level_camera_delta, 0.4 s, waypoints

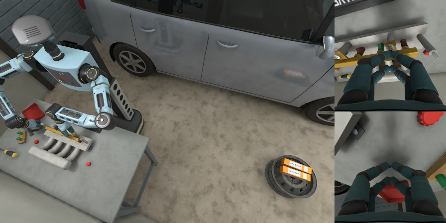R -1053 1093 484, -14 96 25, -85 1 -52, 5, tips 18 -10 131, 19 11 131, -19 5 130, -19 -6 130. L -718 983 383, -16 96 -25, 84 0 -54, 0, tips 19 7 131, 19 -6 131, -19 -8 130, -19 5 131. Base. Camera 1950, -6 88 47, 100 6 0

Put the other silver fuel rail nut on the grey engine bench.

R500518501500503501502t500498500i500502500m500502500r500498500 L500500500500500500500t500498499i500504499m500503498r500496498 B500500500
